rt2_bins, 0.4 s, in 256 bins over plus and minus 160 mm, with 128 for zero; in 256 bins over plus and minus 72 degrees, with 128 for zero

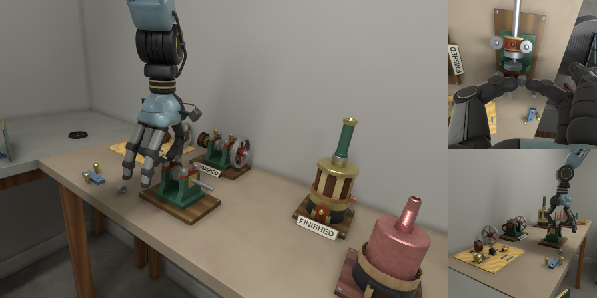R 560 -110 978, 4 -2 -100, -99 12 -5, 12, tips 0 -20 158, 30 95 176, 0 15 160, -30 95 177. Base. Camera 68 -464 1253, 87 35 -36, 40 -91 9

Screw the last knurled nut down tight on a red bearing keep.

0 128 129 128 129 130 79 255 128 128 128 128 128 128 128 128 128 128 128 128 128 128 128
